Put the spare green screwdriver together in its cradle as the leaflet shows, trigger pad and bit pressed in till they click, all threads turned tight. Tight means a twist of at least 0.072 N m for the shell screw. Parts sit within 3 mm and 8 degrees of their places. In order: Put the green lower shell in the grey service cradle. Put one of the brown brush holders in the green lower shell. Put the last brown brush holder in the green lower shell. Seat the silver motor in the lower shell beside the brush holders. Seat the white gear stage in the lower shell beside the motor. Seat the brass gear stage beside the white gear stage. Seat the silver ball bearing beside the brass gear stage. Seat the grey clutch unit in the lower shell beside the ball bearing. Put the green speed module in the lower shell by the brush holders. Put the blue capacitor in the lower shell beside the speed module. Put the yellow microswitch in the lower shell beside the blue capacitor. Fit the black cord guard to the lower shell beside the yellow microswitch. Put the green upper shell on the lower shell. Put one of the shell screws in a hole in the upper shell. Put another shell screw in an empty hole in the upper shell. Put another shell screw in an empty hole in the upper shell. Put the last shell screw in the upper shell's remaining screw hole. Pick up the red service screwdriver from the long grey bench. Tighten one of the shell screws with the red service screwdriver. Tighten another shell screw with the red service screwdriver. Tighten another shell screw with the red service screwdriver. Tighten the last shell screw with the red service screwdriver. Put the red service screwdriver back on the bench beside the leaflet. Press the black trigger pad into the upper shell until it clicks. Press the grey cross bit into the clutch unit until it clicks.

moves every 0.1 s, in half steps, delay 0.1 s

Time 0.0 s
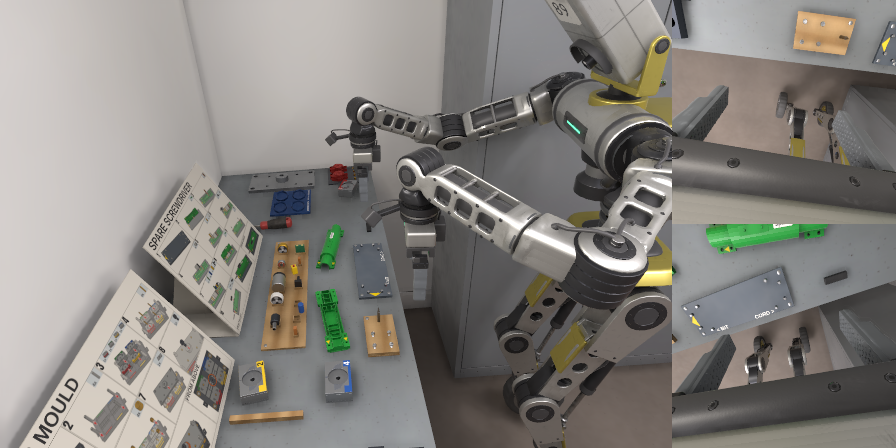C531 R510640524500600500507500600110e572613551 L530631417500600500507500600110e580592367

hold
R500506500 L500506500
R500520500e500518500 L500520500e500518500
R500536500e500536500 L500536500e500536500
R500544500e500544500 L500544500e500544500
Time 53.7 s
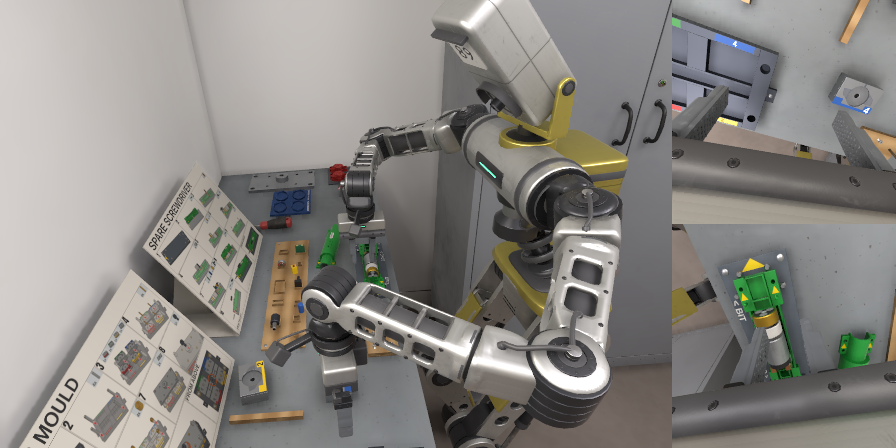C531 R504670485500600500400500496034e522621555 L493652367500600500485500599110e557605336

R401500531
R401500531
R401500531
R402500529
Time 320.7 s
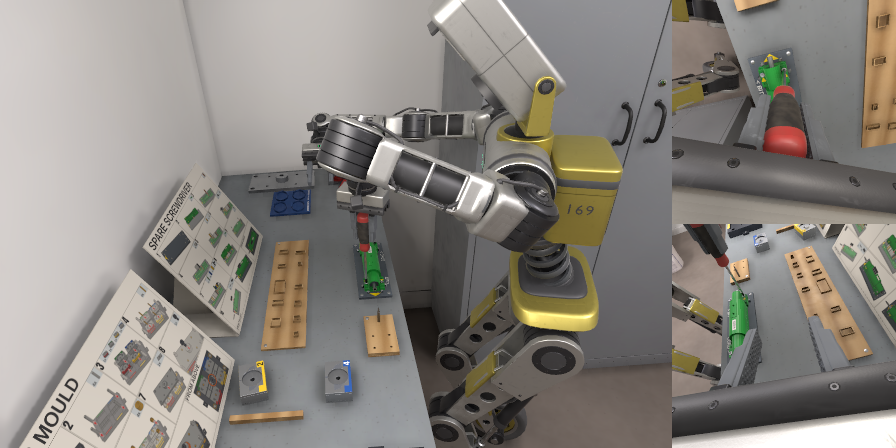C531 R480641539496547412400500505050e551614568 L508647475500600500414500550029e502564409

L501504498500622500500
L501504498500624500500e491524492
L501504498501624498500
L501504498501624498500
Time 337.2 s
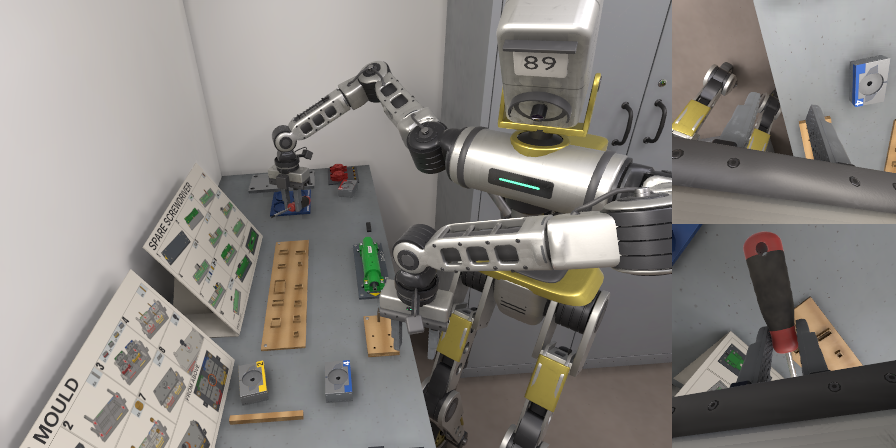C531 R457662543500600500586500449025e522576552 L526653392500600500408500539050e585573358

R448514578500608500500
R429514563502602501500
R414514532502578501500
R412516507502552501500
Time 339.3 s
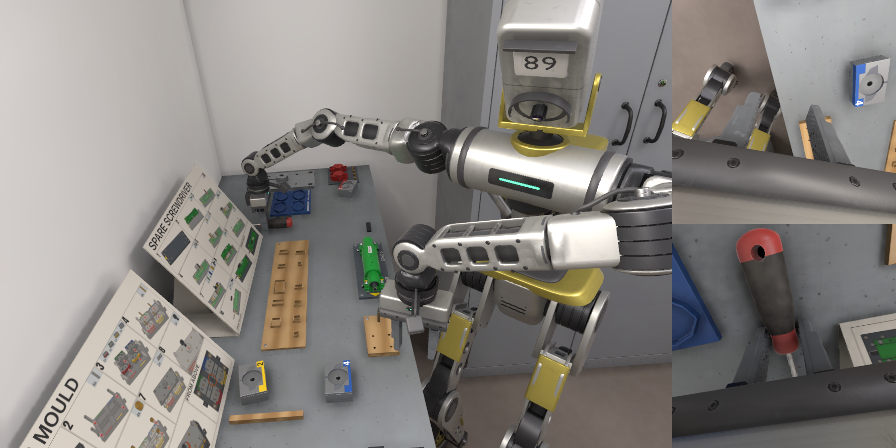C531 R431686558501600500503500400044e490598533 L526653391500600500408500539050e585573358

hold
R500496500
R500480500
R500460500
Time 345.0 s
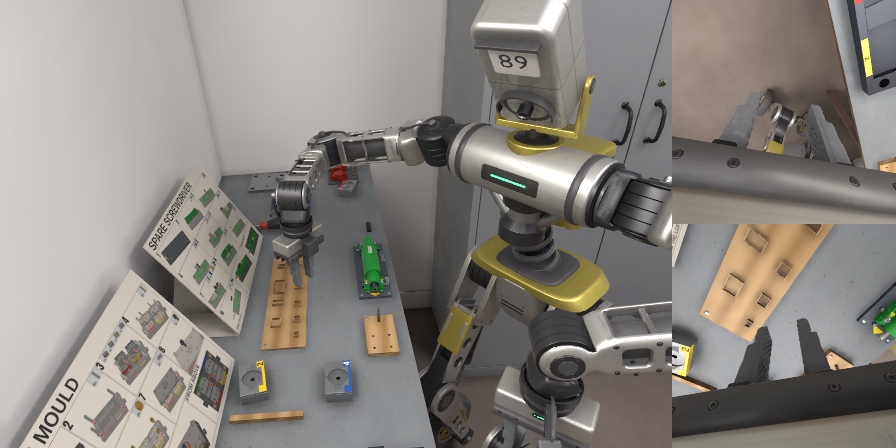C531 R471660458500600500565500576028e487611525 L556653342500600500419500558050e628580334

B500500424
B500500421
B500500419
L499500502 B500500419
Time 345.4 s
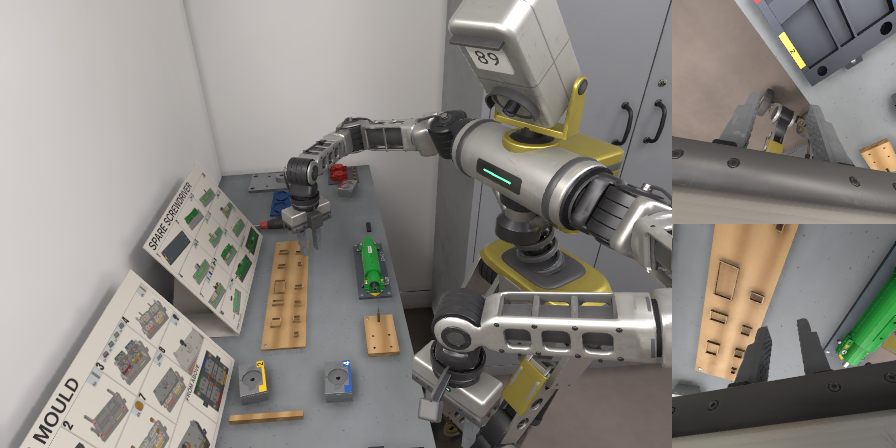C531 R475660487500600500581500559028e505610548 L530653355500600500434500575050e599580330

B500500421
B500500424
B500500429
L501500498 B500500434
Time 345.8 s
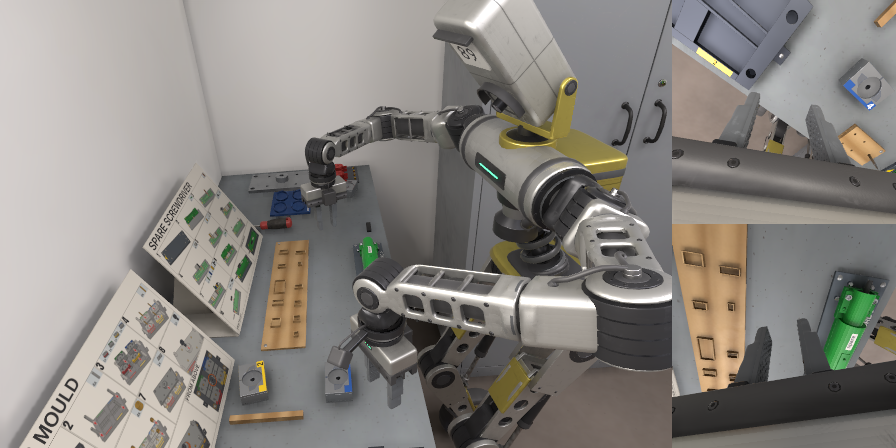C531 R485660514500600500592500538028e529610567 L508653373500600500454500589050e569580333

B500500441
B500500449
R498500499 B500500458
B500500468
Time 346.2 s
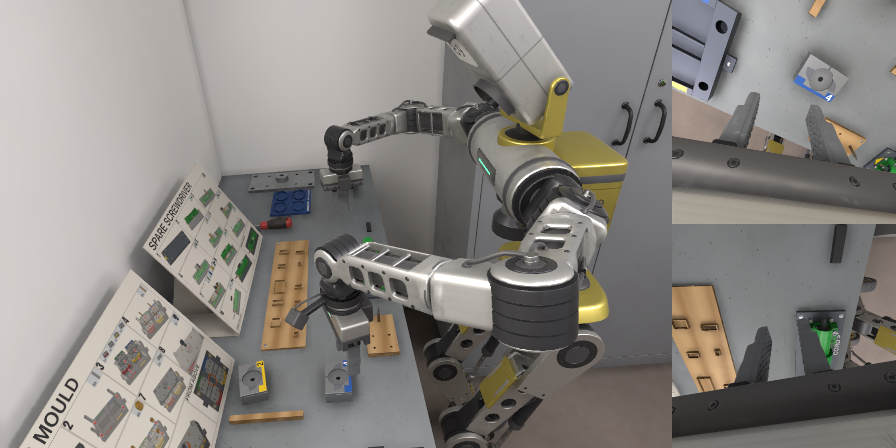C531 R496660532500600500597500522028e550610578 L495653389500600500469500595050e547580340

R499500497 L501500498 B500500478
B500500488
R499500497 L501500498
hold
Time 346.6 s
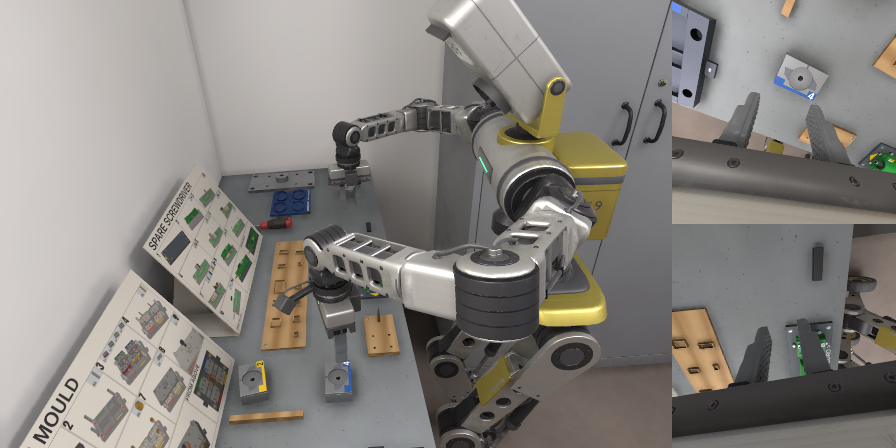C531 R500660538500600500599500517028e558611581 L491653395500600500475500597050e539580344

hold
hold
hold
Re501492503
Re498476504
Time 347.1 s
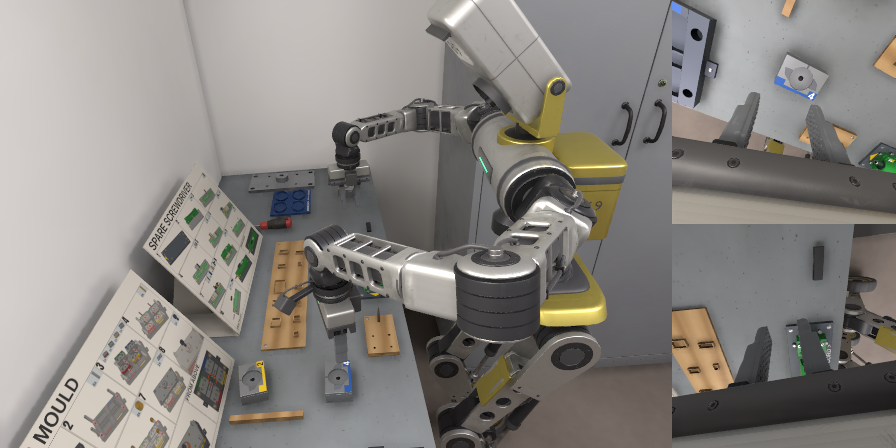C531 R500660537500600500599500517028e558611581 L492653395500600500475500597050e539580344

Re499464506
Re499460506
Re497464503
Re496468500
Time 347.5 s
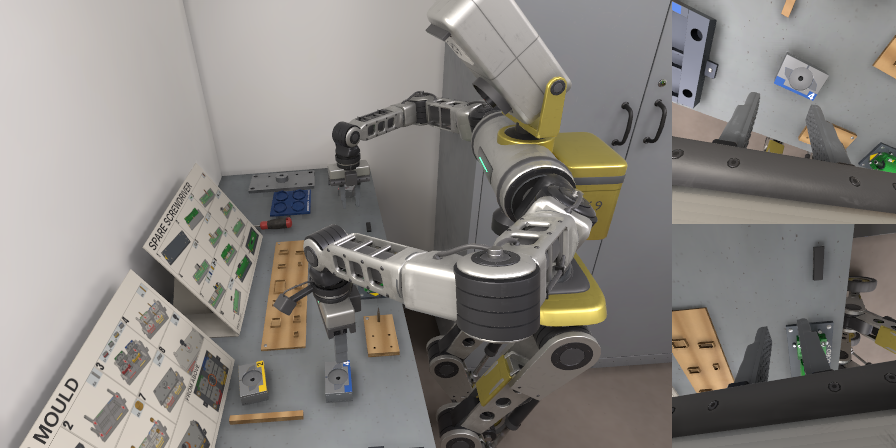C531 R500660537500600500599500517028e557604582 L492653395500600500475500597050e539580344

Re496468500
Re496466500
Re496464498 Le499500502
Re495462498 Le499498502
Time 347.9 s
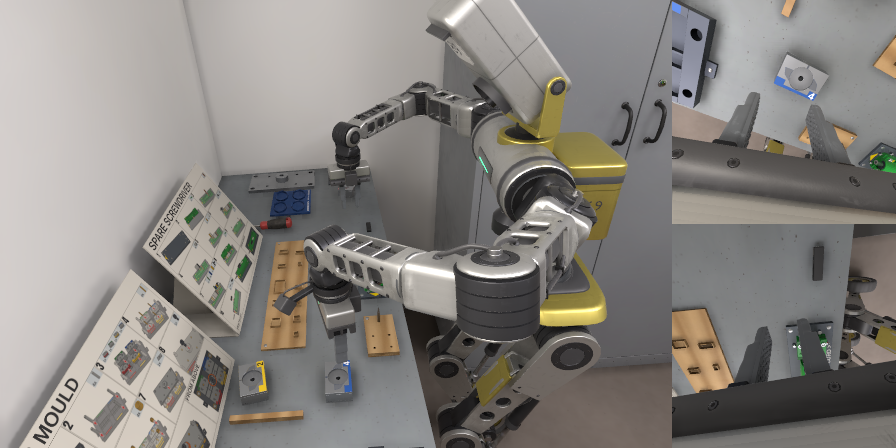C531 R500660537500600500599500517028e557597582 L492653395500600500475500597050e539580344

Re495464496
Re492462492
Re494462493
Re491460490
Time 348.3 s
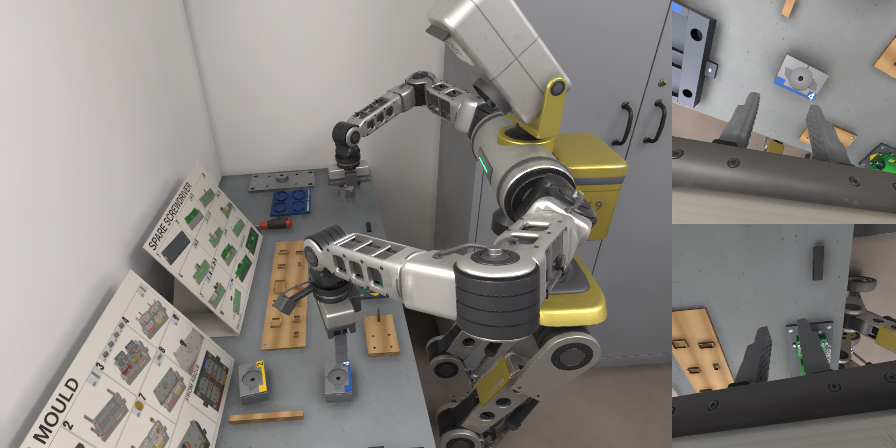C531 R500660537500600500599500517028e556589581 L492653395500600500475500597050e539580344

Re490456487
Re491454485
Re490454483
Re491454481
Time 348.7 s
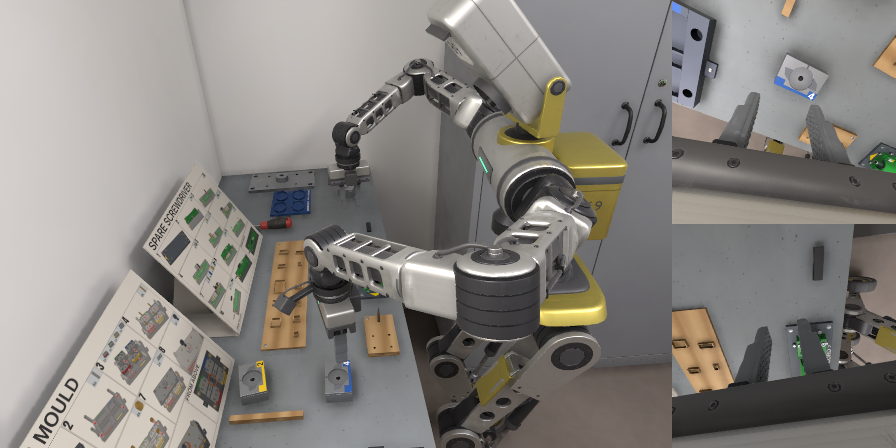C531 R500660537500600500599500517028e554580579 L492653395500600500475500597050e539580344

Re491458481
hold
hold
hold
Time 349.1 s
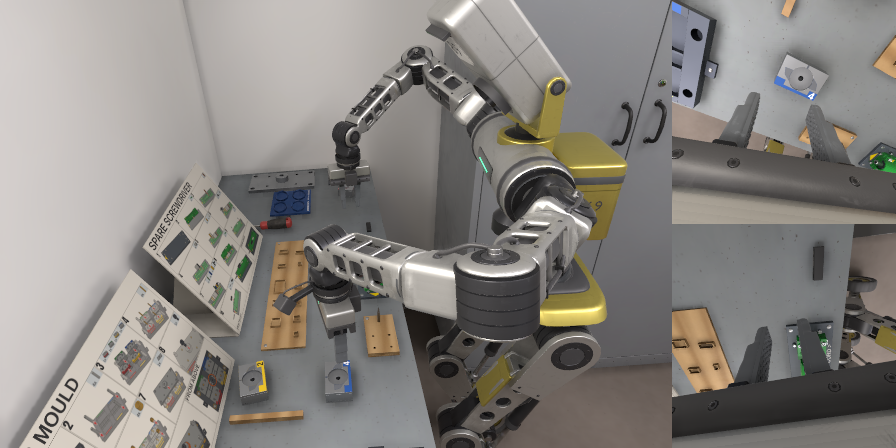C531 R500660537500600500599500517028e552572575 L492653395500600500475500597050e539580344

R509508508500504500500
R522518520500508500500e526530525
R536528533500512500500e546552540
R546536544500514500500e561564544
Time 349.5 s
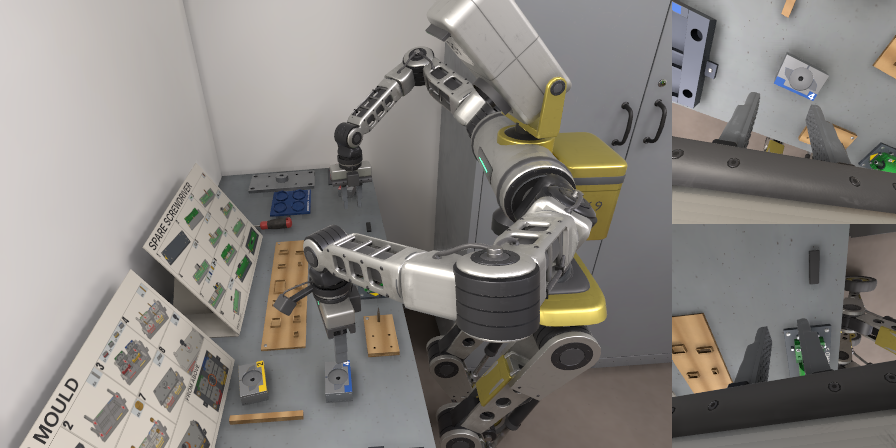C531 R502662539500600500599500514028e555575577 L492653395500600500475500597050e539580344

R545542542500514500500e562564538
R538546534500512500500e550554526
R523548523500508500500e527538514
R512550512500504500500e505526504
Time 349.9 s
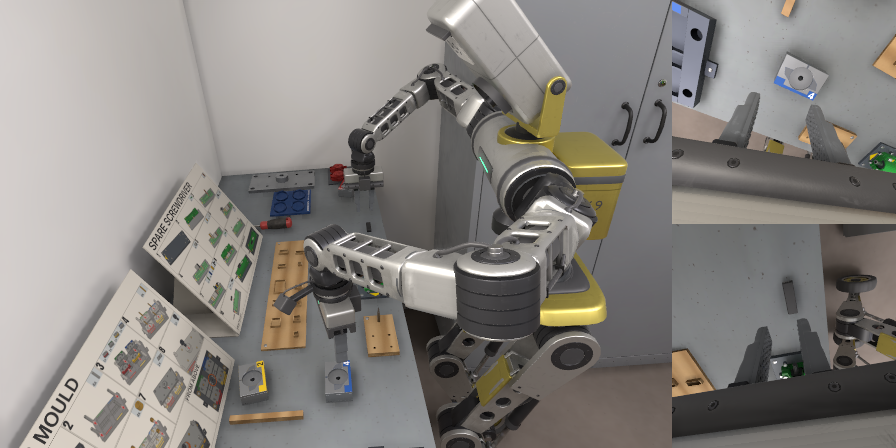C531 R511670548500600500600500504028e567588585 L492653395500600500475500597050e539580344

R505546504e494520499
R500538500e488520497
R498522499e494514499
hold
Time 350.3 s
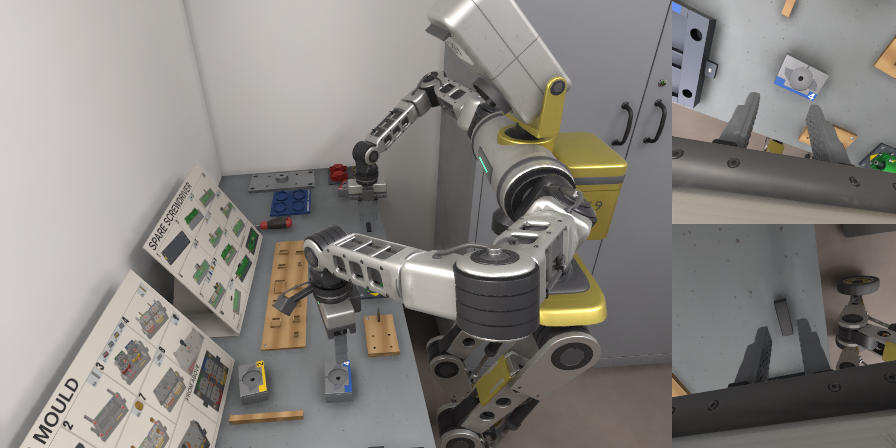C531 R513680549500600500600500502028e567593585 L492653395500600500475500597050e539580344

hold
hold
R503512503500502500500
R505524504e499516502
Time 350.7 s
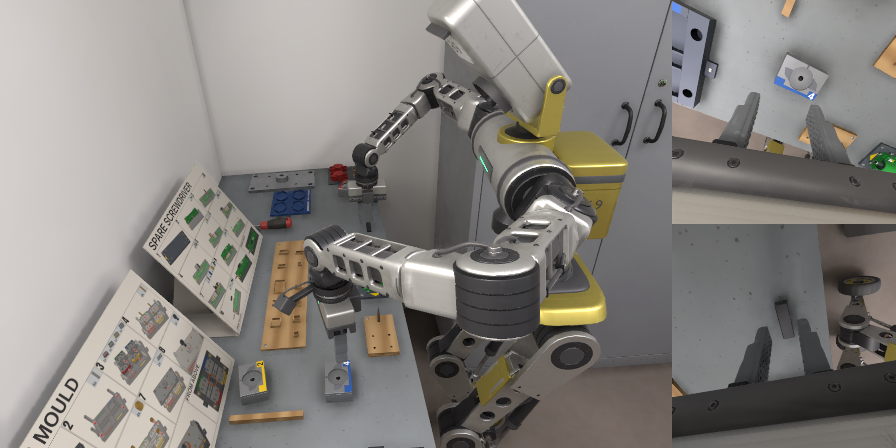C531 R513681549500600500600500502028e566593585 L492653395500600500475500597050e539579344

R503528503e496518498
R501524503e494512499
R500514500e494506499
Re496502498
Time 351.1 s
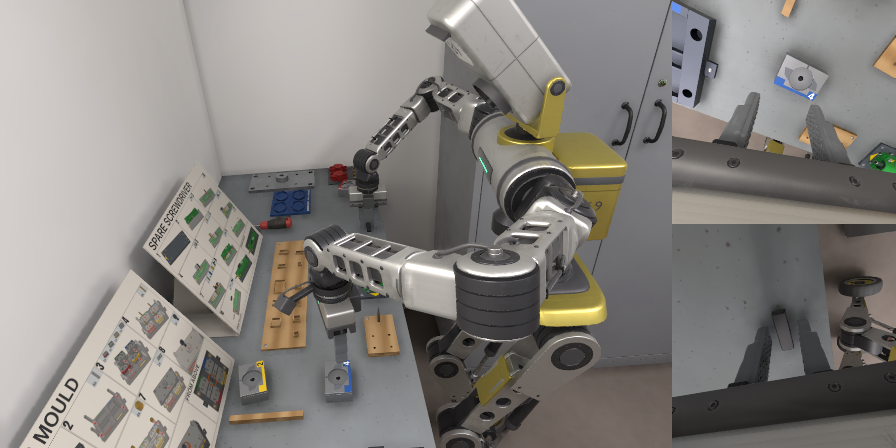C531 R513686550500600500600500501028e566596585 L492653395500600500475500597050e539580344

hold
R500500500501500498480
hold
R500500500500500500500
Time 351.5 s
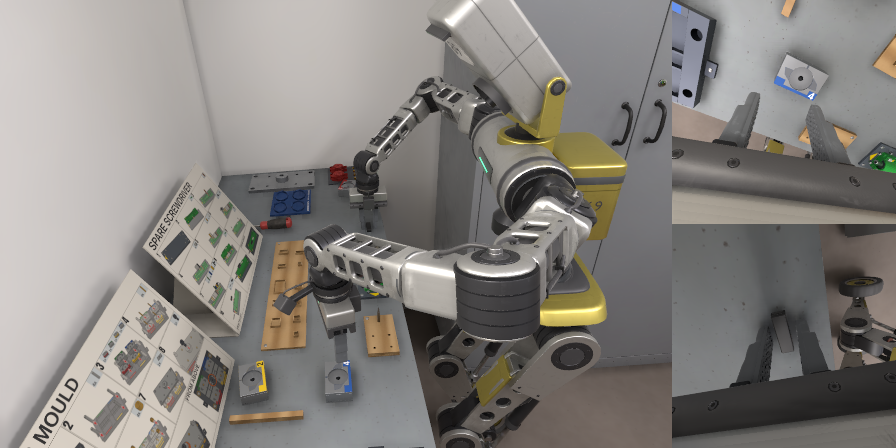C531 R513687550500600500600500501013e565596585 L492653395500600500475500597050e539580344

hold
R500500500500500500495
hold
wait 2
Re495490498 Le500500500
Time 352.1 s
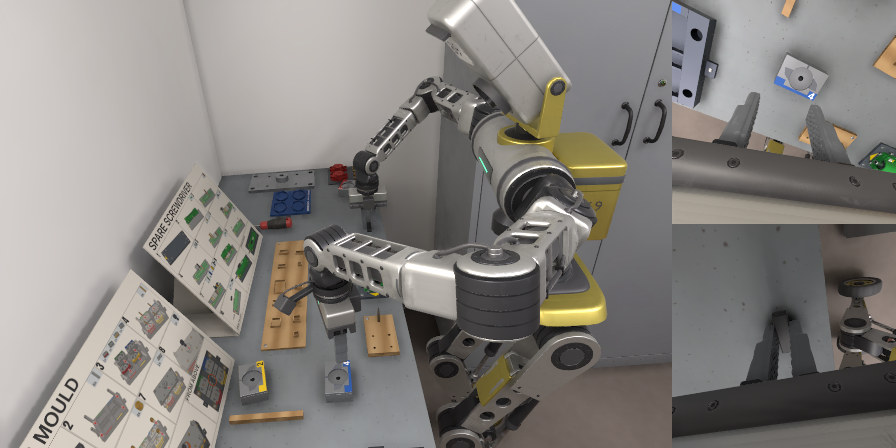C531 R513687550500600500600500501013e565596585 L492653395500600500475500597050e539580344

Re489478495
Re484472493
Re484470493
Re485472494
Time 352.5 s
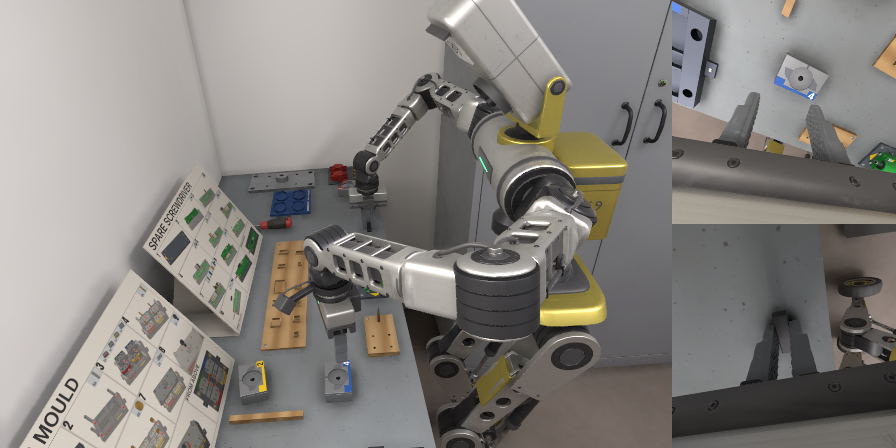C531 R513687550500600500600500501013e563592584 L492653395500600500475500597050e539580344

hold
hold
hold
hold
